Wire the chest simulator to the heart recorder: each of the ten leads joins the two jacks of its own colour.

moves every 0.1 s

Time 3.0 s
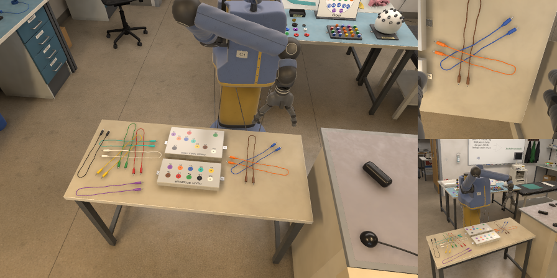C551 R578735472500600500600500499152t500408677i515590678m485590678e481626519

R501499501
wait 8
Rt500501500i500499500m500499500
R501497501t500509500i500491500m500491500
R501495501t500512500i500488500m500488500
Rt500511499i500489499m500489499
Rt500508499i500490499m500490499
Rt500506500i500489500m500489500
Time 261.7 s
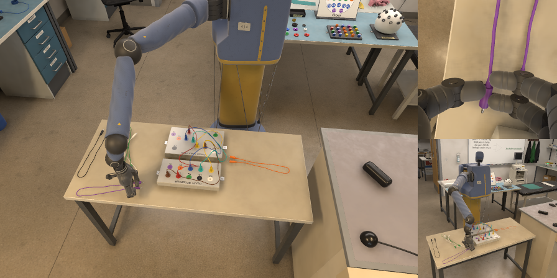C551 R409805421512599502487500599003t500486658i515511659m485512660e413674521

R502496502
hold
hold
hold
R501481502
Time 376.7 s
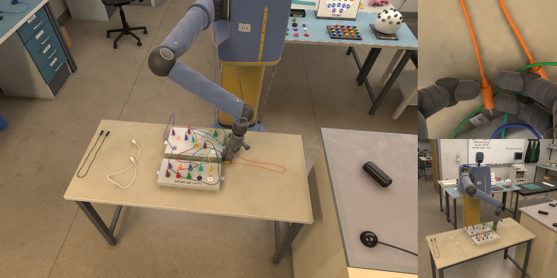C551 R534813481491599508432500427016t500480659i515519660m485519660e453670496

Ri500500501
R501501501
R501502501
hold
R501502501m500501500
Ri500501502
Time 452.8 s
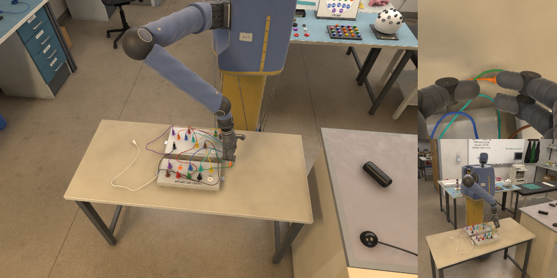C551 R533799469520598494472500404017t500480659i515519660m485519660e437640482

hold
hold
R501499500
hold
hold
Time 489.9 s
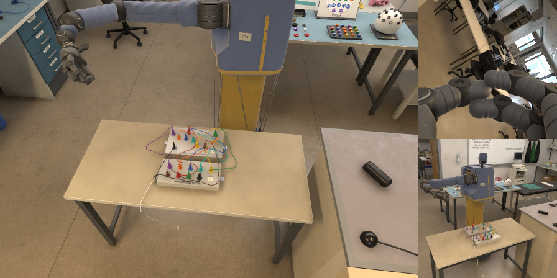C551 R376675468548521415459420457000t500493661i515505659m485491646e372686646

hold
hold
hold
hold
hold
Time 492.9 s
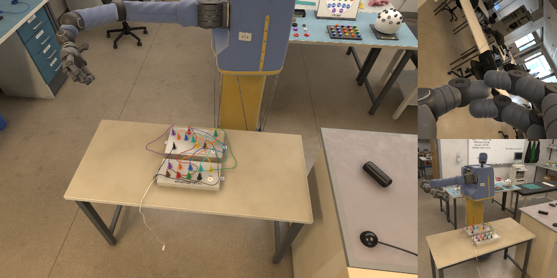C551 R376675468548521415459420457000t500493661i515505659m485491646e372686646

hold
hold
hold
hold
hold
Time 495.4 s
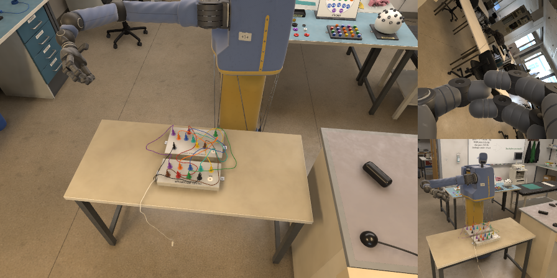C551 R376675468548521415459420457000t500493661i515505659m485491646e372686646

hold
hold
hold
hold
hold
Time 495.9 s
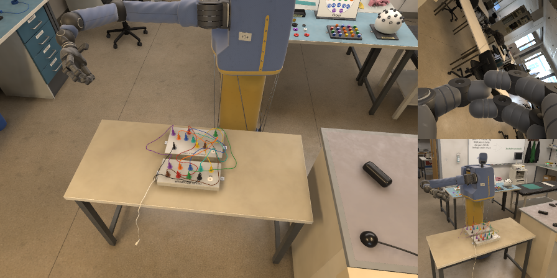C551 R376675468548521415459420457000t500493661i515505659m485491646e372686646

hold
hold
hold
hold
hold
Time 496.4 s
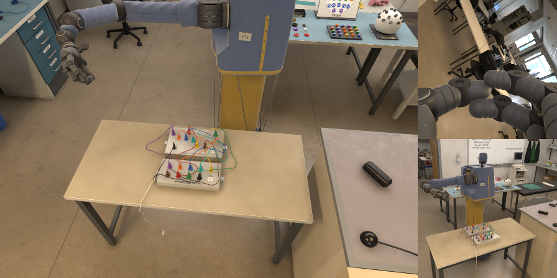C551 R376675468548521415459420457000t500493661i515505659m485491646e372686646

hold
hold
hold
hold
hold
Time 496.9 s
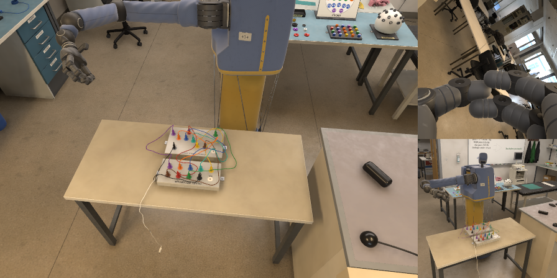C551 R376675468548521415459420457000t500493661i515505659m485491646e372686646

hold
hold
R502499500500500502500m500514510
R506506497498497512500t500498498i500503501m500515511
R510514492496494523500t500493498i500507501m500519511
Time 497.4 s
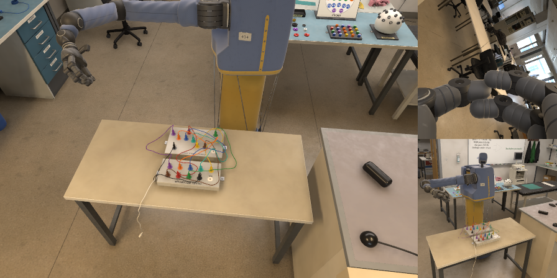C551 R377678467548524416469414458000t500492660i515506659m485493646e371685645

R514522488494490533500t500488498i500512501m500523512
R516526485493487539500t500488499i500511501m500523512e493480480
R517529483493484542500m500519510
R517529483493481542500t500497500
R517530484493479542500
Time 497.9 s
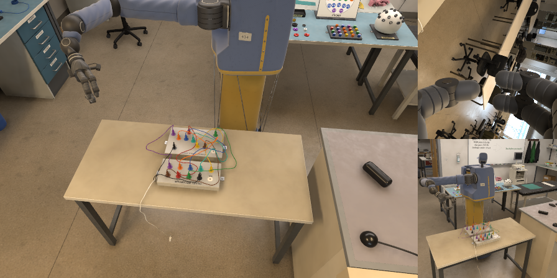C551 R384692460546544423536411471016t500480659i515518660m485518659e368674635

R518530484493477541500
R518529484494475539500e493490462
R518529483495474538500e493496458
R517529483495472537500
R517529484496470535500
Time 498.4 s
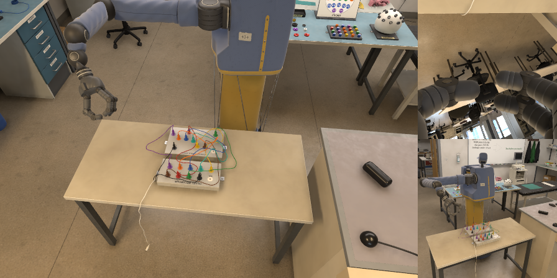C551 R392709451540566436590457511017t500480659i515519661m485519660e364669615

R518530484497467534500
R519529483498466532500
R518529483498464531500
R517530483499463529500
R518529483499462527500
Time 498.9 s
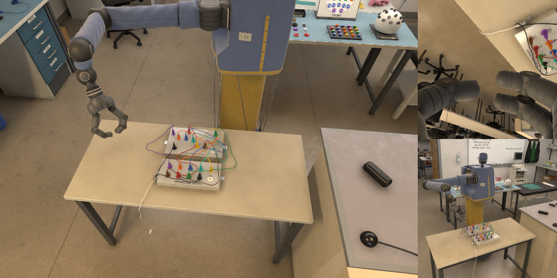C551 R401728441531585457567512573017t500480659i515519661m485519660e364670588

R518529483500461525500
R518530484501459523500e510503443
R518531483502458521500
R518530482503458519500
R518531483504457518500e519501440
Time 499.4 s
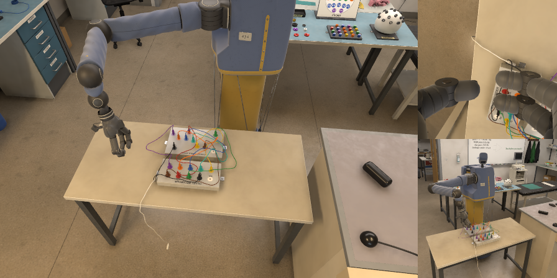C551 R410746432521596479491523597017t500480659i515519661m485519660e371672559

R518533483505456515500e522492441
R518535483506456513500e525487441
R517538483506455511500
R518542483507455509500
R518549483508459506500e539483439
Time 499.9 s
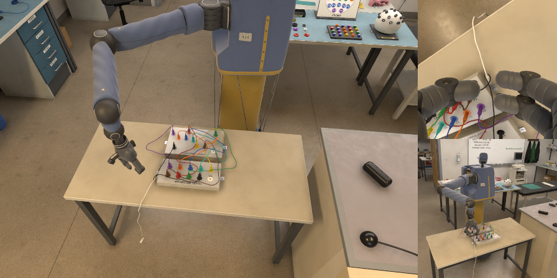C551 R418767423509600503420506560017t500480659i515519661m485519660e385668528

R518552483507465504500e543479440
R513556486505475503500e538487451
R510557491502487502500e529509465
R504550498e513522483
R501538501
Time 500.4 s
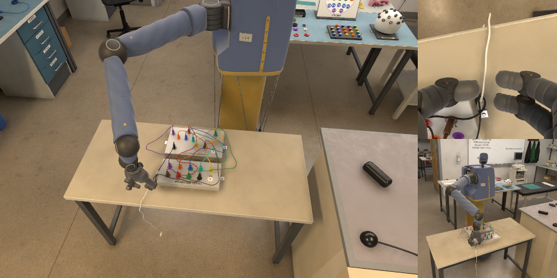C551 R423796418504599513406499533017t500480659i515519661m485519660e401666507

R501522502
hold
R502498500499500500500
hold
hold
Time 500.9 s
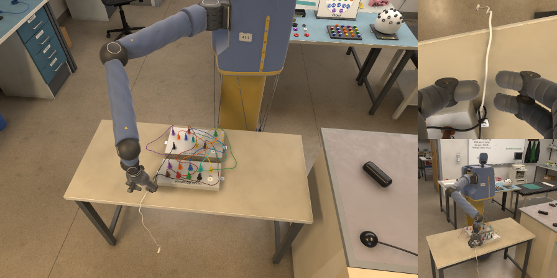C551 R423799418504599512406500533017t500480659i515519661m485519660e401669506

hold
hold
hold
hold
hold
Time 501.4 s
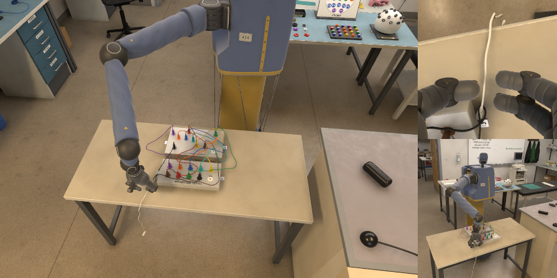C551 R423800418504599512406500533017t500480659i515519661m485519660e401669506

hold
hold
hold
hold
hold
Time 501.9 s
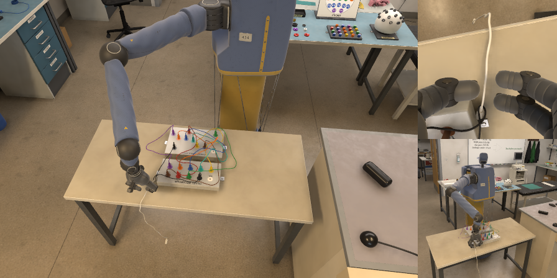C551 R423800418504599512406500533017t500480659i515519661m485519660e401669506

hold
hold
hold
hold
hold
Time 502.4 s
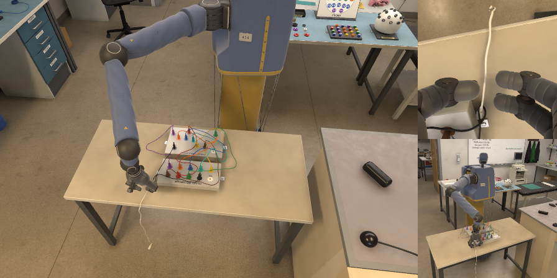C551 R423800418504599512406500533017t500480659i515519661m485519660e401669506

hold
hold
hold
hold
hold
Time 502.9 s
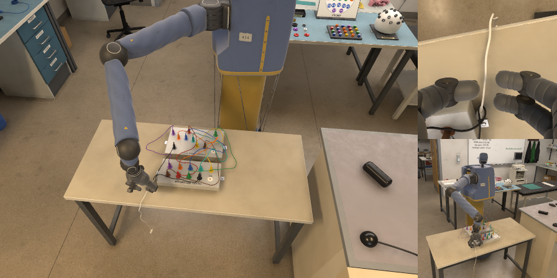C551 R423800418504599512406500533017t500480659i515519661m485519660e401669506

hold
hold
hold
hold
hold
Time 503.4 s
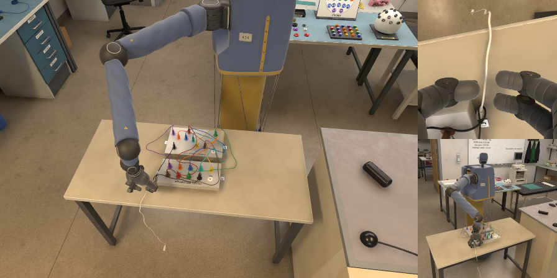C551 R423800418504599512406500533017t500480659i515519661m485519660e401669506

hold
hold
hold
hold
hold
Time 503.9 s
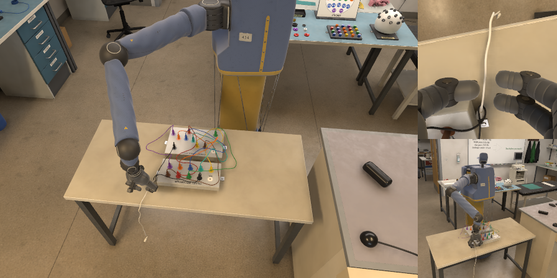C551 R423800418504599512406500533017t500480659i515519661m485519660e401669506

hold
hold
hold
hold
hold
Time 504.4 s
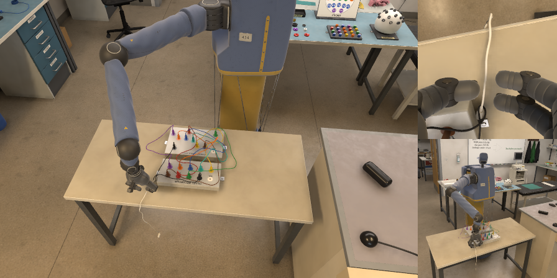C551 R423800418504599512406500533017t500480659i515519661m485519660e401669506

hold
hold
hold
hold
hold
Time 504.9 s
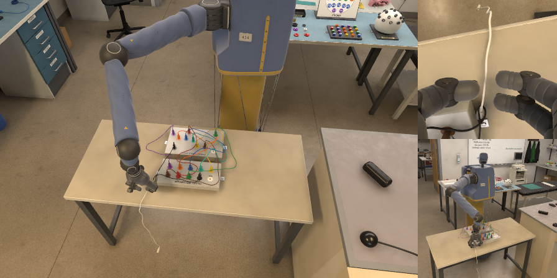C551 R423800418504599512406500533017t500480659i515519661m485519660e401669506

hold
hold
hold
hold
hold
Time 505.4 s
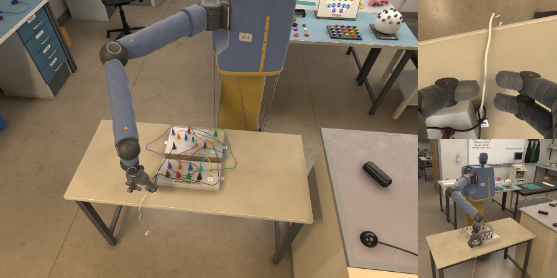C551 R423800418504599512406500533017t500480659i515519661m485519660e401669506

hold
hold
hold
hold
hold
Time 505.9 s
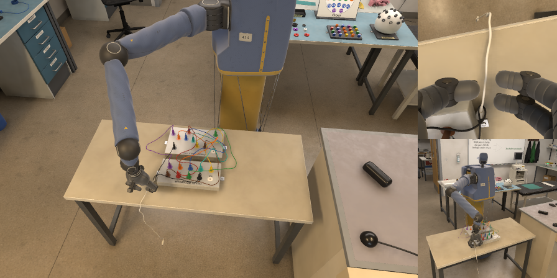C551 R423800418504599512406500533017t500480659i515519661m485519660e401669506

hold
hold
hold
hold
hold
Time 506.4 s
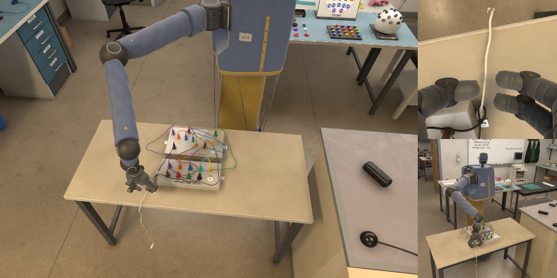C551 R423800418504599512406500533017t500480659i515519661m485519660e401669506

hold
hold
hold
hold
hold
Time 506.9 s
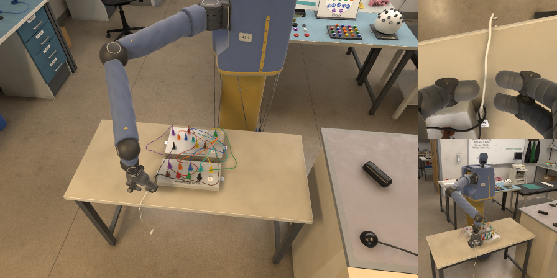C551 R423800418504599512406500533017t500480659i515519661m485519660e401669506

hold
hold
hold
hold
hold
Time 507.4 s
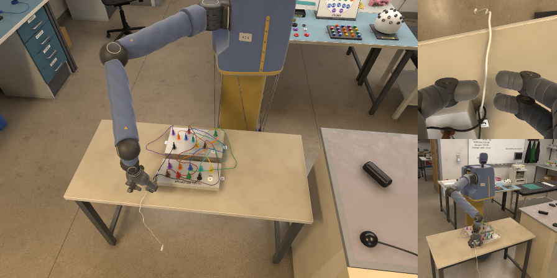C551 R423800418504599512406500533017t500480659i515519661m485519660e401669506

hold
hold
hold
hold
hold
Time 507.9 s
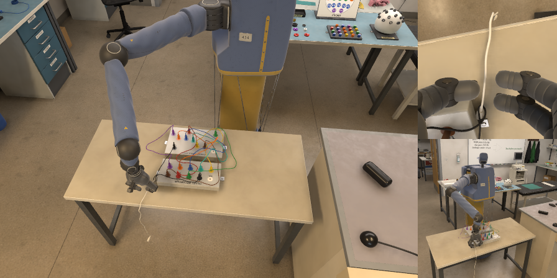C551 R423800418504599512406500533017t500480659i515519661m485519660e401669506

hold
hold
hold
R501500500
R500507496500501500500
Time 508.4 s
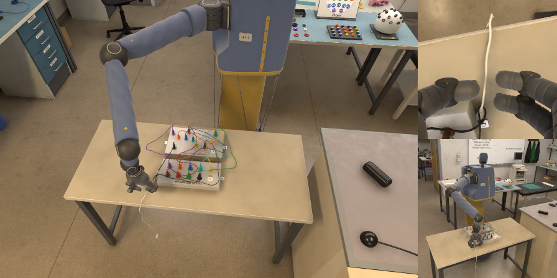C551 R423800417504599512406500534017t500480659i515519661m485519660e401669506

R499515492500503500500
R498519489500504500500
R498519489499504500500
R500517493
R500513499
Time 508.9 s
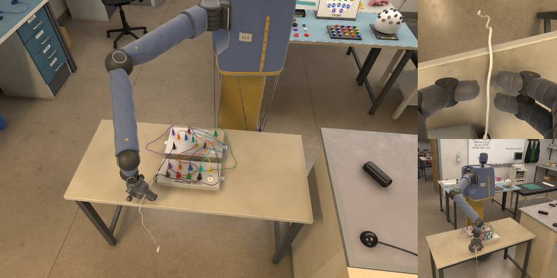C551 R422811412505599511408500539017t500480659i515519661m485519660e406676501

R501508502
R501504501
hold
hold
hold
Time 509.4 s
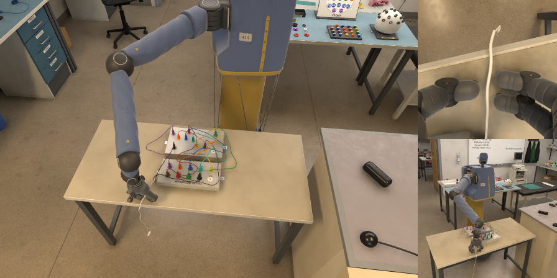C551 R422813412505599511408500538017t500480659i515519661m485519660e407678501

hold
hold
Rt500506500i500494499m500495500
hold
Rt500505500i500495500m500495500
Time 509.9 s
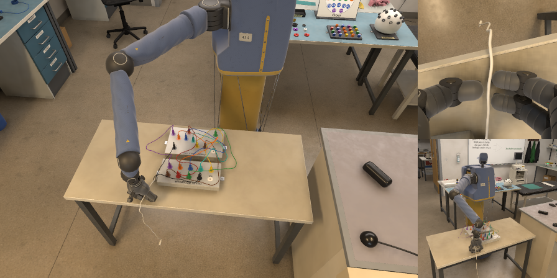C551 R422813412505599511408500538007t500485659i515514660m485515660e407677501

Rt500504500i500495500m500495500
Rt500503500i500495500m500495500
Rt500503500i500495500m500495500
Rt500504500i500495500m500495500
Rt500505500i500495500m500495500
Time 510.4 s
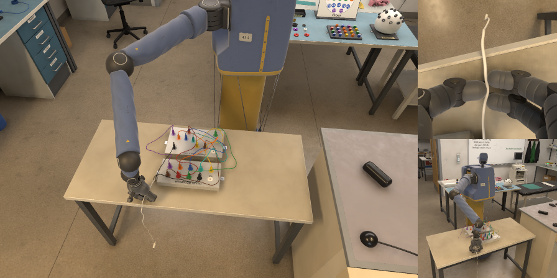C551 R422813413505599511408500538000t500488660i515509661m485509661e407677501

Rt500505499i500494499m500494499
Rt500500499m500494499
Rt500508494i500493495m500493495
Rt500518488i500486491m500486491
Rt500525481i500481486m500481486
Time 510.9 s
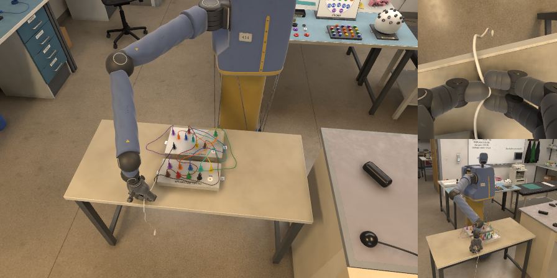C551 R422813413505599511408500538000t500492658i515505659m485505659e407677501

Ri500482488
Rt500519486m500484490
Rm500485491
hold
hold
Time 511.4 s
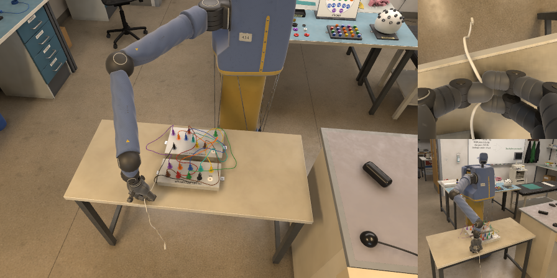C551 R422813413505599511408500538000t500495656i515503658m485502657e407677501

hold
hold
hold
hold
hold
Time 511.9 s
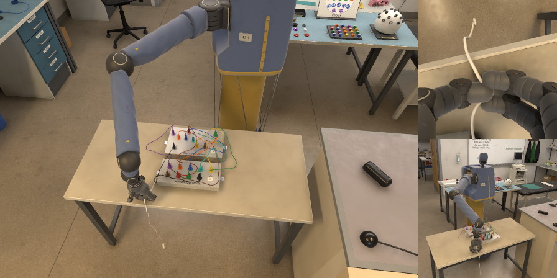C551 R422813413505599511408500538000t500495656i515503658m485502657e407677501

hold
hold
hold
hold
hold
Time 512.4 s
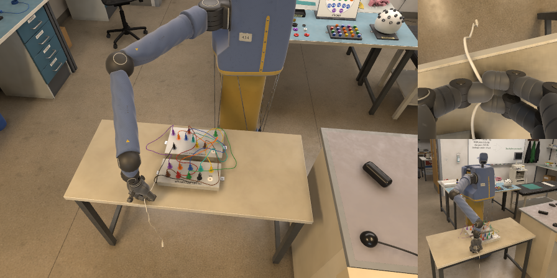C551 R422813413505599511408500538000t500495656i515503658m485502657e407677501

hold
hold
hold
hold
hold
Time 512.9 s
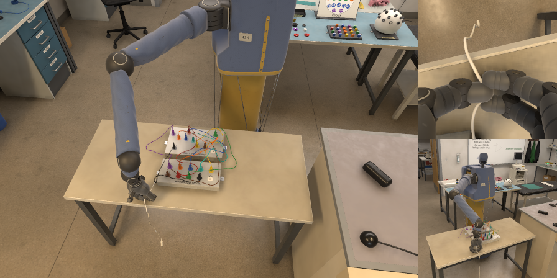C551 R422813413505599511408500538000t500495656i515503658m485502657e407677501

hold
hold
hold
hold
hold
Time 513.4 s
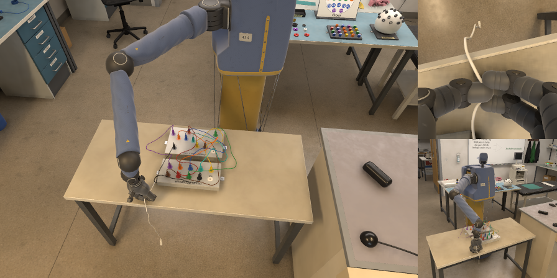C551 R422813413505599511408500538000t500495656i515503658m485502657e407677501

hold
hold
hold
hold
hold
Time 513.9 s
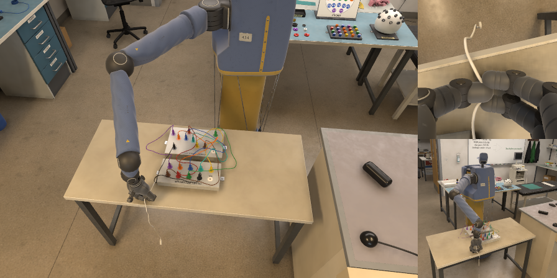C551 R422813413505599511408500538000t500495656i515503658m485502657e407677501

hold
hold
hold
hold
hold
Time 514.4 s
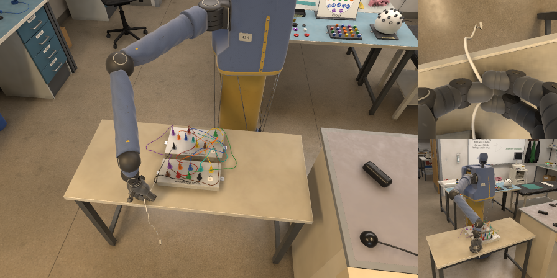C551 R422813413505599511408500538000t500495656i515503658m485502657e407677501

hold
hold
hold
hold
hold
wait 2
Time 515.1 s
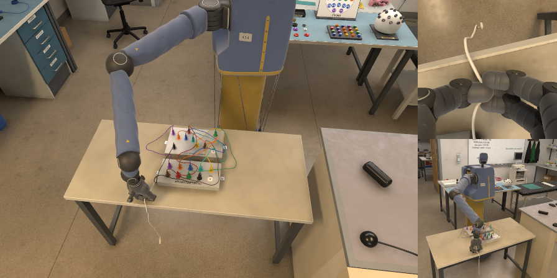C551 R422813413505599511408500538000t500495656i515503658m485502657e407677501

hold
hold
R493498503500501500500
R485497505500503500500
R478496507500509500500
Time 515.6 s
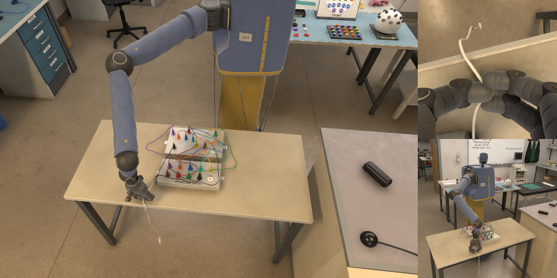C551 R419813413505599511408500540000t500495656i515503658m485502657e405678502

R476495508500517501500
R477496510500522501500
R480496511499524500500
R482497512499525500500
R483497513500526500500
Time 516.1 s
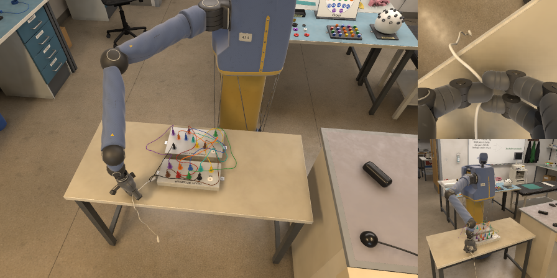C551 R407812418508599508430500572000t500495656i515503658m485502657e397679511

R483498516500524500500
R482498518500522499500
R484498517500515499500
R487498515500507500500e493500509
R494498509500502500500
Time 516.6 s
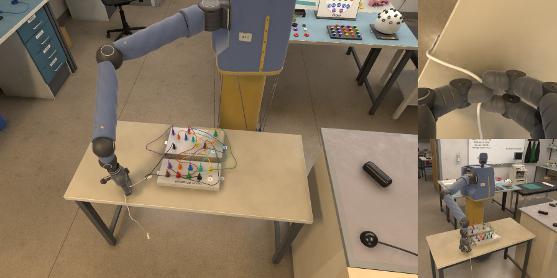C551 R398812426511599505457500590000t500495656i515503658m485502657e389681521

hold
R501498501
hold
hold
hold
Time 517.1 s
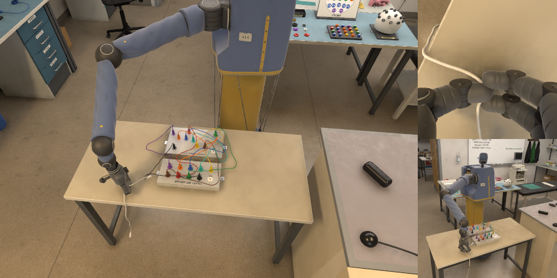C551 R398812426511599505457500590000t500495656i515503658m485502657e389680522

hold
hold
hold
hold
hold
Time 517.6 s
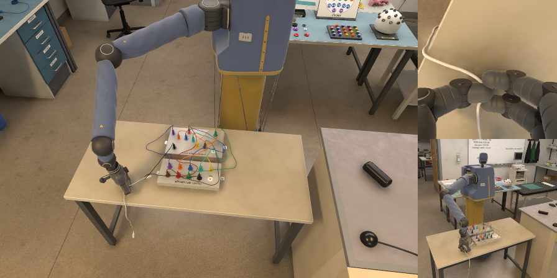C551 R398812426511599505457500590000t500495656i515503658m485502657e389680522

hold
hold
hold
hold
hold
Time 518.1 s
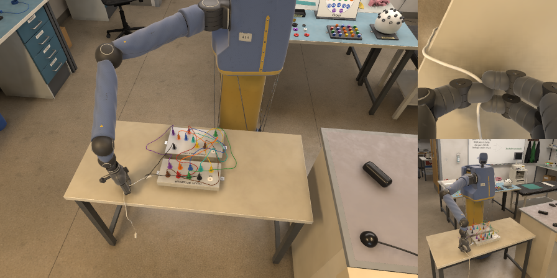C551 R398812426511599505457500590000t500495656i515503658m485502657e389680522

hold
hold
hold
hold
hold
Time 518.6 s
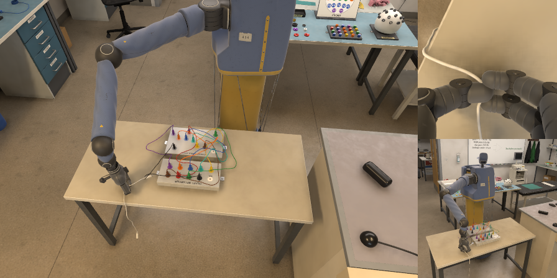C551 R398812426511599505457500590000t500495656i515503658m485502657e389680522

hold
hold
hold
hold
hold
